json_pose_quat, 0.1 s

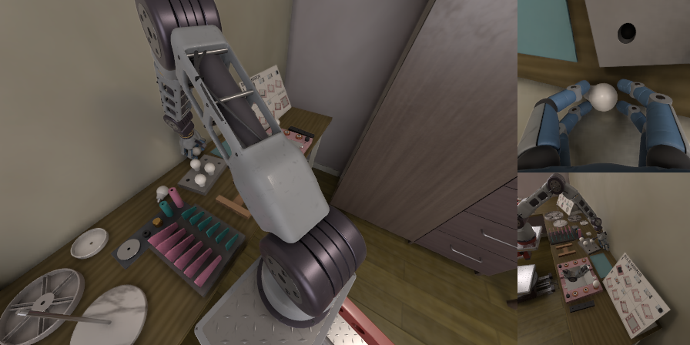R 993 -132 28, 32 -21 -92, -24 92 -30, 39, tips 18 -27 147, 18 28 147, -18 28 147, -18 -27 147. Base. Camera 296 132 571, 49 -50 -72, -71 -70 0
{"arm": {"position": [0.993, -0.132, 0.028], "rotation": [0.147, -0.144, 0.970, -0.131], "gripper": 0.039, "thumb": [0.018, -0.027, 0.147], "index": [0.018, 0.028, 0.147], "middle": [-0.018, 0.028, 0.147], "ring": [-0.018, -0.027, 0.147]}, "base": [0.000, 0.000, 0.000]}

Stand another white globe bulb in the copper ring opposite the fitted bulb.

{"arm": {"position": [0.993, -0.131, 0.028], "rotation": [0.148, -0.145, 0.969, -0.133], "gripper": 0.038, "thumb": [0.018, -0.026, 0.147], "index": [0.018, 0.026, 0.147], "middle": [-0.018, 0.027, 0.147], "ring": [-0.018, -0.026, 0.147]}}
